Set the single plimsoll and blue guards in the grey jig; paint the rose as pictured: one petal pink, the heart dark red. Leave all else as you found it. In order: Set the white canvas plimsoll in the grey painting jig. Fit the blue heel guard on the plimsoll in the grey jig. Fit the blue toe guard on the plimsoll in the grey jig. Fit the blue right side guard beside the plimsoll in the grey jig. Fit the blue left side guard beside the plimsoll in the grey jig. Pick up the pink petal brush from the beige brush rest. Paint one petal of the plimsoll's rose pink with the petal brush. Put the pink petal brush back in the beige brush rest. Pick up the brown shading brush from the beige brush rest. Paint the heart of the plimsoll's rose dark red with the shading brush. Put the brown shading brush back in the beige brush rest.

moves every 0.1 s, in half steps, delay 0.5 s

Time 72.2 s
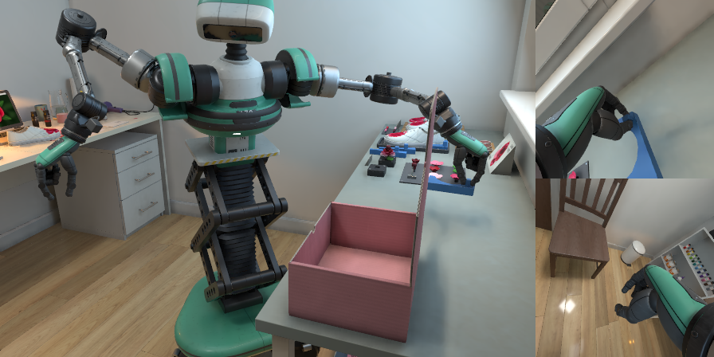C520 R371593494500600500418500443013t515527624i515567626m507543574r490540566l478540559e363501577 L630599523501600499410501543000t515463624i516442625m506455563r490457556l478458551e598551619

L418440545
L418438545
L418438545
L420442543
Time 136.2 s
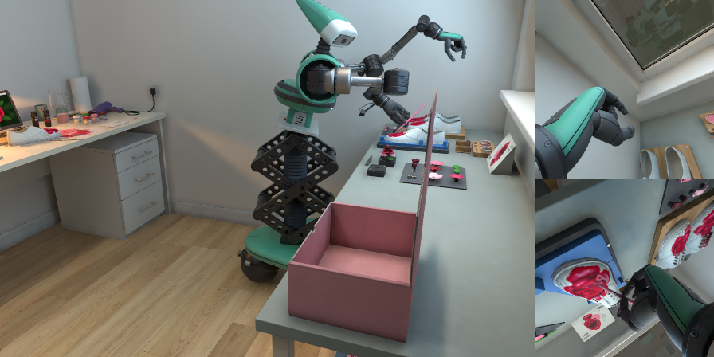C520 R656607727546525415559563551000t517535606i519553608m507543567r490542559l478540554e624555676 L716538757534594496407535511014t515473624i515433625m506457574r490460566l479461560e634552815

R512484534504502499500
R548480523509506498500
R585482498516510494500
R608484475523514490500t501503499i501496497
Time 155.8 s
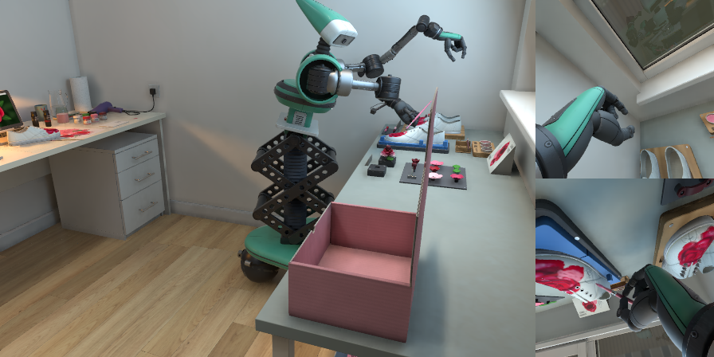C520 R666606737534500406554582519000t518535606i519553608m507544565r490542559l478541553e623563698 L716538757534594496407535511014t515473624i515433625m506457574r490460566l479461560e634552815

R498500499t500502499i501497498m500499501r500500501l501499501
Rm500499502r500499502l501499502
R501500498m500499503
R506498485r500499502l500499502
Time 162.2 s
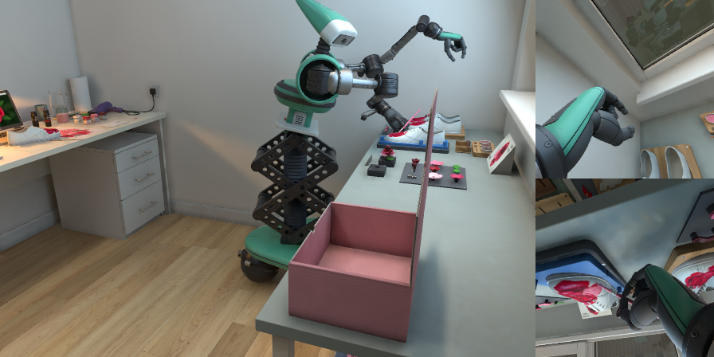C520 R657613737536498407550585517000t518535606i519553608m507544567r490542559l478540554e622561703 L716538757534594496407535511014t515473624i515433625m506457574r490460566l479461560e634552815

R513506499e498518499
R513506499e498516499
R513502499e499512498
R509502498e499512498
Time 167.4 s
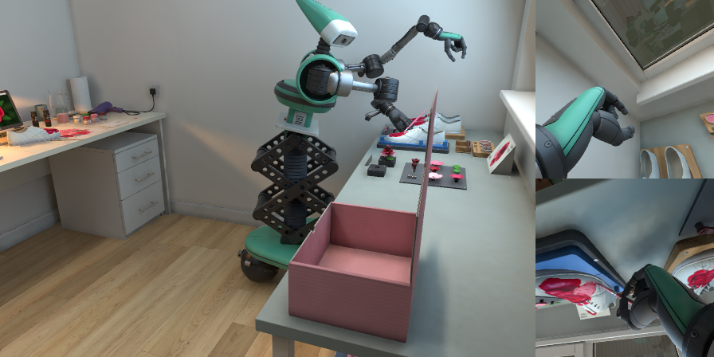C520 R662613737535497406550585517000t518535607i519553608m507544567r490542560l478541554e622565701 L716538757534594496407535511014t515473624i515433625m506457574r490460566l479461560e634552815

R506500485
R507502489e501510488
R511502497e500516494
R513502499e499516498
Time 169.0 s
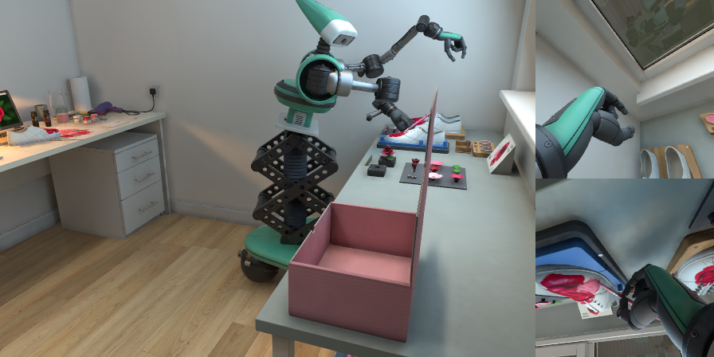C520 R664613733534497406550585516000t518535607i519553608m507544567r490542560l478541554e622565698 L716538757534594496407535511014t515473624i515433625m506457574r490460566l479461560e634552815

hold
R493500519
R489496534502500501500e496494532
R500474525506504500500e501478519
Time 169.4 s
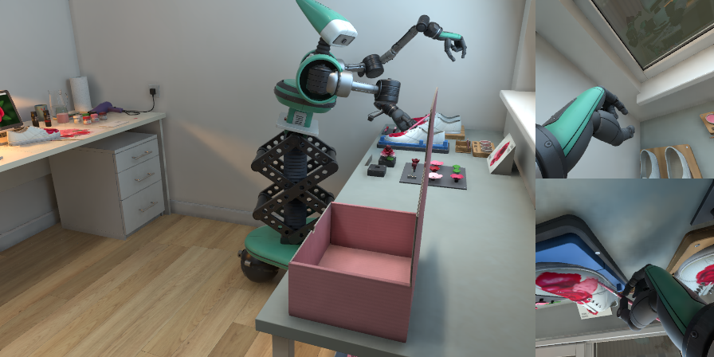C520 R665613732534497406550585516000t518535607i519553608m507544567r490542560l478541554e622567697 L716538757534594496407535511014t515473624i515433625m506457574r490460566l479461560e634552815

R521446499515512498500e508464494
R547430471528522495500e511468466
R564426453539532492500e511472451
R564436446544536491500t500503498
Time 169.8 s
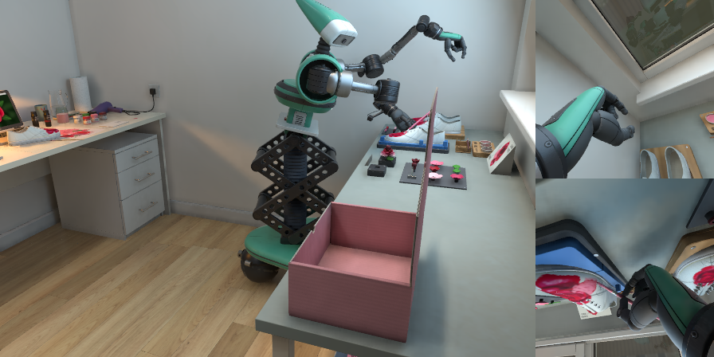C520 R664613735535498406550585516000t518535607i519553608m507544567r490542560l478541554e622567699 L716538757534594496407535511014t515473624i515433625m506457574r490460566l479461560e634552815

R557450449544538489500i501496498e506472454
R549462455543538486500t500504498m500500499r500500499l500500499e503462457
R542470457543538485500t500503499e502468459
R537478460544538483500l501500500
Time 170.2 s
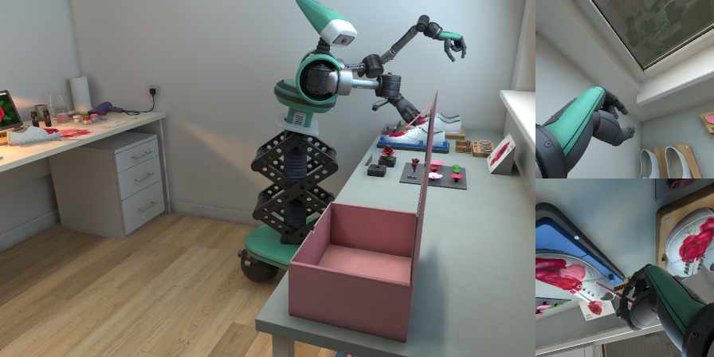C520 R670603733524511404554581523000t518535607i519553608m507544567r490542560l478541554e623561698 L716538757534594496407535511014t515473624i515433625m506457574r490460566l479461560e634552815

R533484461544538483500i500497498m500500501
R529490462542538482500r500500501
R526494463541538480500
R523498469541538478500
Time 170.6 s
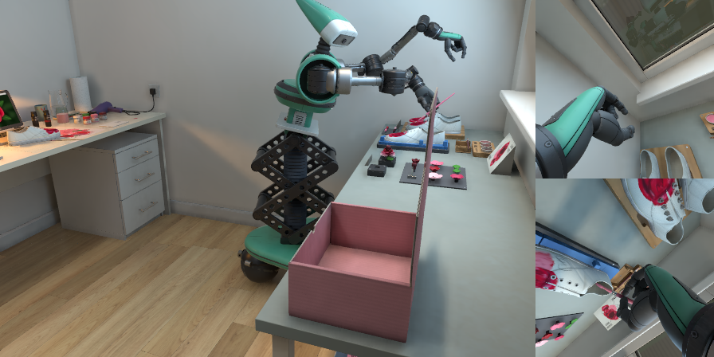C520 R681594723499541409568567530000t518536606i519553608m507544567r490542559l478541554e624555688 L716538757534594496407535511014t515473624i515433625m506457574r490460566l479461560e634552815

R518502472540538475500
R517508474540538475500
R519512476538536475500
R520516478538536473500e482526450
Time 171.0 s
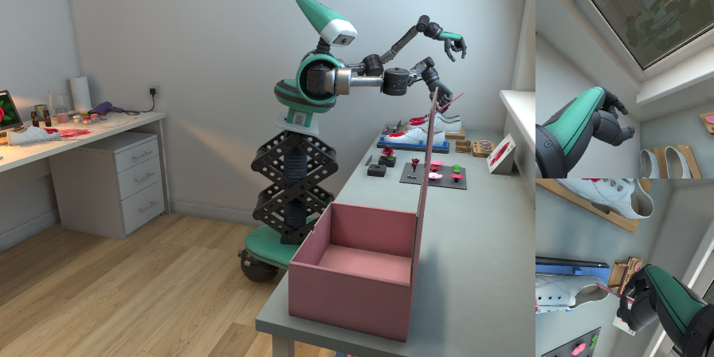C520 R687592716483569429584548527000t518536606i519553608m507544567r490542559l479541554e624554679 L716538757534594496407535511014t515473624i515433625m506457574r490460566l479461560e634552815

R521520483536538472500e479532455
R524526488537538470500e478546467
R529534493535538470500e478550475
R538546496533538467500
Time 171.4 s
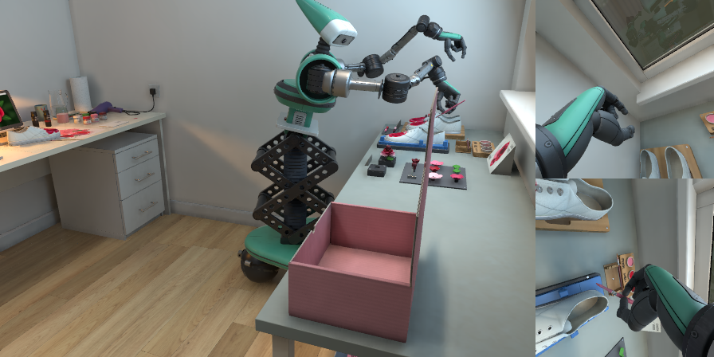C520 R691594711481589458596526512000t518536606i519553608m507544567r490542560l479541554e621559667 L716538757534594496407535511014t515473624i515433625m506457574r490460566l479461560e634552815

R546558500531536469500
R545566503528530474500i501496498
R538570504520524478500t500503498
R524560502510514486500t500504498i501495497m500500499r499500499l500500499
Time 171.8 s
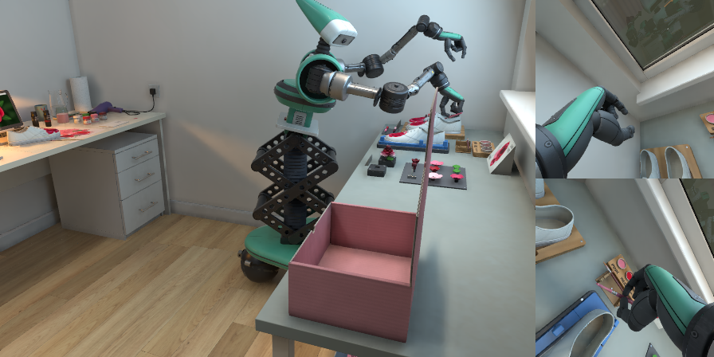C520 R697599709493599487599505489000t518536606i519553608m507544567r490542560l479541554e617566658 L716538757534594496407535511014t515473624i515433625m506457574r490460566l479461560e634552815

R512544501503504495500t500505498m500500497r499501498l500500498
R506522502t500504498r500501497
R501508502t500503499i501497498m500500499r500500499
Rm500500501r500500501l500500501
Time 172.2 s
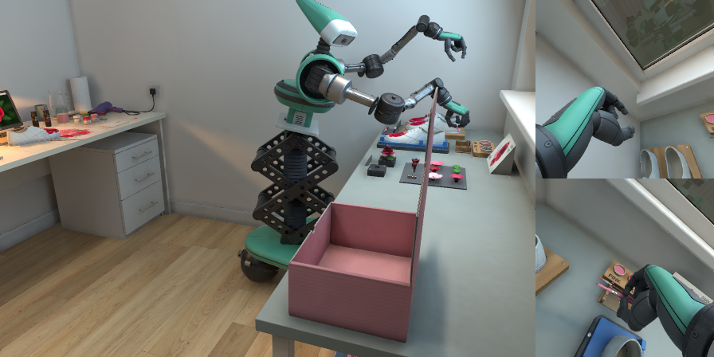C520 R707612710513599508593491465000t518536606i519553608m507544567r490542560l479541554e614576657 L716538757534594496407535511014t515473624i515433625m506457574r490460566l479461560e634552815

hold
Rm500500502
R500508500
R500516500
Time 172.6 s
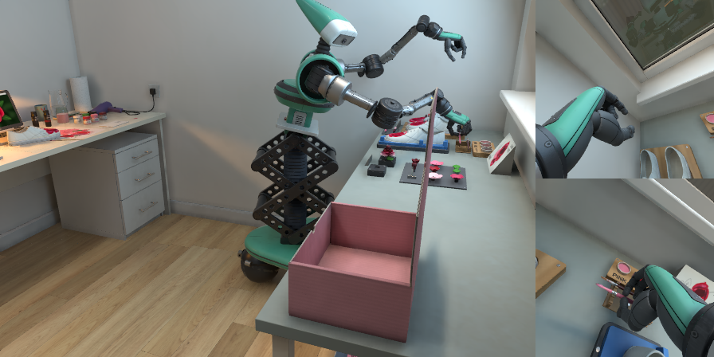C520 R710620710517598510592488461000t518535606i519553608m507544565r490542557l479541552e612581659 L716538757534594496407535511014t515473624i515433625m506457574r490460566l479461560e634552815

R498522499
R498520499498498499500
R500518500e499500498
R500516500
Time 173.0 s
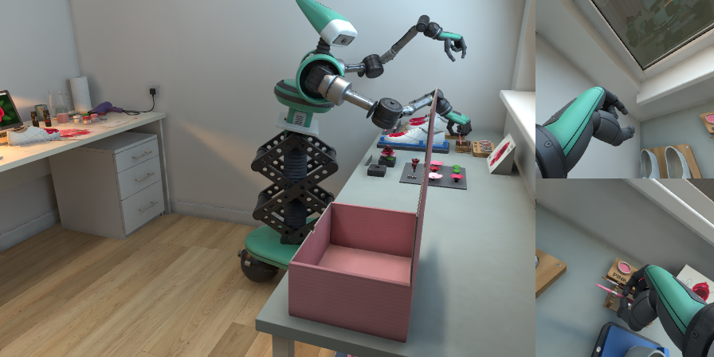C520 R710620710517598510592488462000t518536606i519553608m507544566r490542559l478541553e612581659 L716538757534594496407535511014t515473624i515433625m506457574r490460566l479461560e634552815

R501510498
hold
Ri500496498r500499501
Ri500495497m500500499r500499500
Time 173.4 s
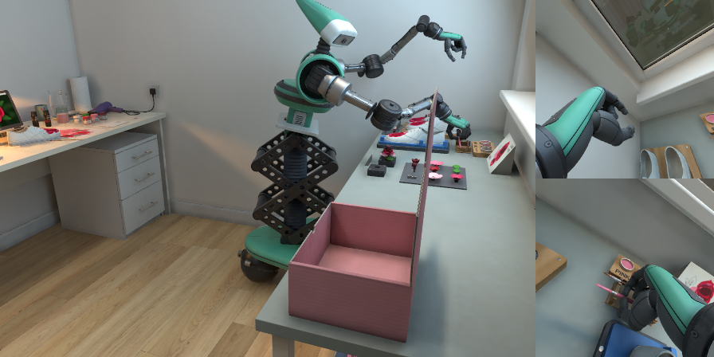C520 R709625710517598509592488462000t518536606i519553608m507544567r490542559l478541553e612583660 L716538757534594496407535511014t515473624i515433625m506457574r490460566l479461560e634552815

Ri500496498r500500499
Rt500501499i501499499r500501499
Rt500499500i500501500m500500501r500501500
Ri500502500m500500501
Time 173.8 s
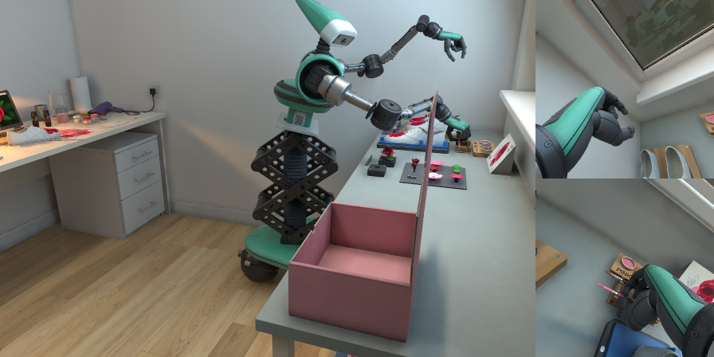C520 R710626710517598510592487463000t518536606i520553608m507544567r490542559l478541553e612583660 L716538757534594496407535511014t515473624i515433625m506457574r490460566l479461560e634552815

Rt500497500i500502500
Ri500503500
Rt500494501i500508500m500500501r500499501l500500501
Rt500495501i499508500m500499504r500498503l500500502
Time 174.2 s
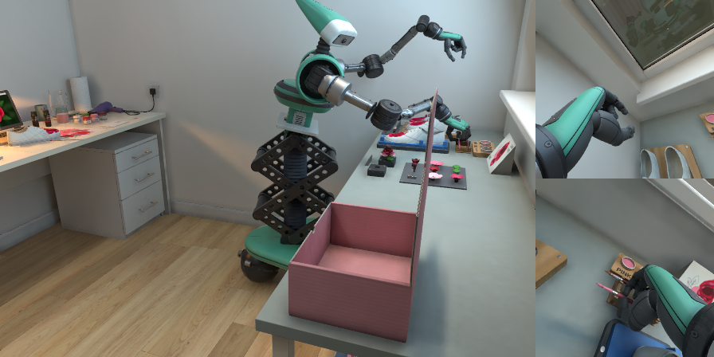C520 R710626710517598510592488463000t518536606i519553608m507544566r490542559l478541553e612583660 L716538757534594496407535511014t515473624i515433625m506457574r490460566l479461560e634552815

Rt500498501m499499505r500498504l500500503
Rm499500505r500498503l500500502
R500496500t500501500i499502500r500499503l500500502
R500484500t500502500m500500502r500500502l500500502
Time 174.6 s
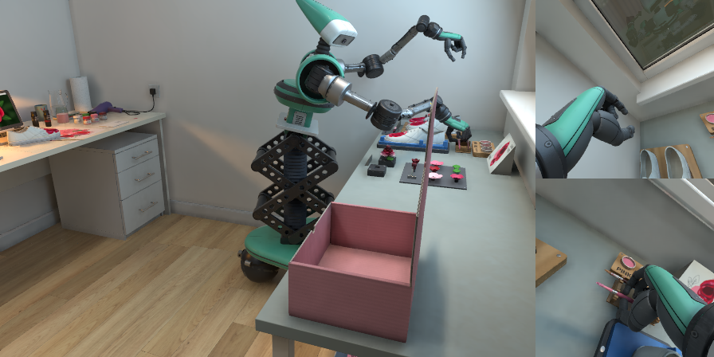C520 R710627710517598509592488462002t518533606i519556608m507544567r490542559l478541553e612583660 L716538757534594496407535511014t515473624i515433625m506457574r490460566l479461560e634552815

R502470499502500501500t499501500i499500500m500500502r500501503l501498503
R512460495506500508500t500503499i500497499m500500501r500501501
R523458490510500515500t500501500i500499500r500500501
R535468486515500521500t500502499i500498499
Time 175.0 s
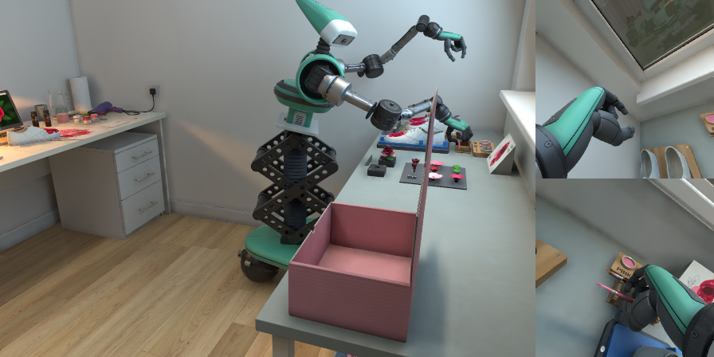C520 R710626710517598509592488463008t518530607i518563608m506543572r490540563l478541556e612583660 L716538757534594496407535511014t515473624i515433625m506457574r490460566l479461560e634552815

R535484484515500523500t500499500i500500501
R530500489512498518500
R520510493508498510500
R509510496505500505500
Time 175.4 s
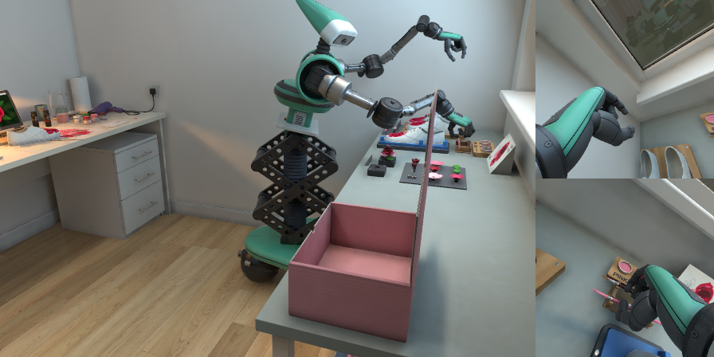C520 R711620709513598512592492462006t517532606i518562607m506543574r490540565l479539559e613581660 L716538757534594496407535511014t515473624i515433625m506457574r490460566l479461560e634552815

Ri500500499
hold
hold
R501514496499498498500
